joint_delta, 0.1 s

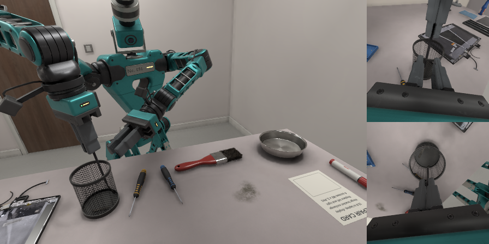R joints -26 131 16 90 -47 76 91, 442 -394 166, -1 8 -100, -99 -15 0, 5. L joints 95 -14 -109 69 -41 3 -37, 433 -334 125, 12 -93 -34, -99 -13 0, 20. Torso joints 140. Camera 846 -504 369, -64 65 -41, 73 68 -7

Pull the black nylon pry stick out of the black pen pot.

R501505502509503495510495 L500500500499500501500500
